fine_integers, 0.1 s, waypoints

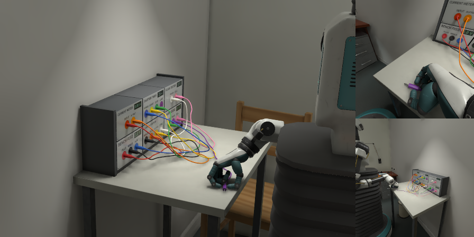R 303 -177 -3, -5 48 -87, 99 14 2, 8, tips 18 31 106, 18 63 108, 7 43 74, -9 40 66, -21 39 59. Base. Camera 102 1074 621, 26 -92 -30, -96 -28 2
30337,-17732,-337,-17895,-20607,-4849,754,1786,3062,10613,1797,6311,10787,665,4321,7417,-947,3963,6633,-2083,3949,5917,0,0,0

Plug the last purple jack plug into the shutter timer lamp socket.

30314,-17773,-593,-17812,-20673,-4785,732,1745,3008,10618,1813,6253,10784,664,4322,7427,-948,3968,6647,-2062,3950,5919,7,0,8
